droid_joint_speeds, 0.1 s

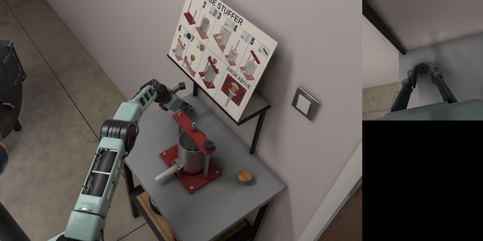R joints -45 77 -4 39 -37 38 67, 704 487 28, 64 3 -76, 5 -100 0, 32. Torso joints 325. Base. Camera 62 -400 1224, 37 53 -76, 83 -56 1

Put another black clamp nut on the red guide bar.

[0.03, -0.44, 0.01, 0.58, -0.03, -0.25, -0.11, 1.00, -0.001, 0.000, 0.000, 0.00]
